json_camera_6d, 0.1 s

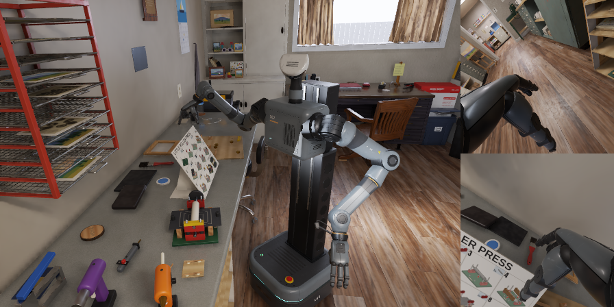R -248 -187 1705, 2 96 29, -99 -2 12, 64, tips 17 -8 123, 29 101 125, 6 44 75, -13 41 67. L 422 485 1169, 4 91 41, 18 -41 89, 96, tips 17 13 122, 29 -106 123, 6 -107 125, -18 -107 121. Base. Camera 1568, -4 -91 -41
{"right": {"position": [-0.248, -0.187, 1.705], "rotation": [-0.124, 0.293, -0.948, -0.992, -0.021, 0.123], "gripper": 0.064, "thumb": [0.017, -0.008, 0.123], "index": [0.029, 0.101, 0.125], "middle": [0.006, 0.044, 0.075], "ring": [-0.013, 0.041, 0.067]}, "left": {"position": [0.422, 0.485, 1.169], "rotation": [-0.983, -0.043, 0.179, 0.181, -0.412, 0.893], "gripper": 0.096, "thumb": [0.017, 0.013, 0.122], "index": [0.029, -0.106, 0.123], "middle": [0.006, -0.107, 0.125], "ring": [-0.018, -0.107, 0.121]}, "base": [0.000, 0.000, 0.000]}

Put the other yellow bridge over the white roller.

{"right": {"position": [-0.230, -0.204, 1.763], "rotation": [-0.321, 0.293, -0.901, -0.947, -0.080, 0.311], "gripper": 0.064, "thumb": [0.017, -0.008, 0.123], "index": [0.028, 0.100, 0.125], "middle": [0.006, 0.044, 0.075], "ring": [-0.013, 0.041, 0.066]}, "left": {"position": [0.422, 0.485, 1.169], "rotation": [-0.983, -0.043, 0.180, 0.181, -0.411, 0.893], "gripper": 0.096, "thumb": [0.017, 0.013, 0.122], "index": [0.029, -0.106, 0.123], "middle": [0.006, -0.107, 0.125], "ring": [-0.018, -0.107, 0.121]}, "base": [0.000, 0.000, 0.000]}
